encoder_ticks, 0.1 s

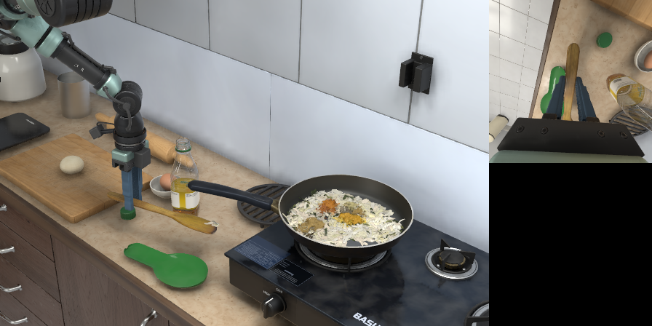R joints -133 78 143 109 -54 -50 33, 82 253 108, -2 -2 -100, 49 87 -3, 20. Torso joints 890. Camera 316 -1147 994, 1 87 -49, 100 -1 0
540,2936,3672,3291,1431,1482,2425,20,890

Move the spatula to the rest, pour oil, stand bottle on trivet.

521,2921,3690,3261,1452,1519,2496,0,891
